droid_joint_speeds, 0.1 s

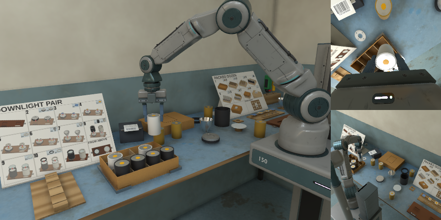R joints 30 37 -30 91 21 59 59, 406 -428 176, 0 1 -100, -81 58 1, 54. Torso joints 519. Base. Camera 862 371 469, -52 -81 -27, -84 55 -3

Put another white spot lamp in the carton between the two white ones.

[-0.26, 0.29, -0.01, -0.47, 0.09, 0.26, 0.69, 0.60, 0.000, 0.000, 0.000, 0.00]
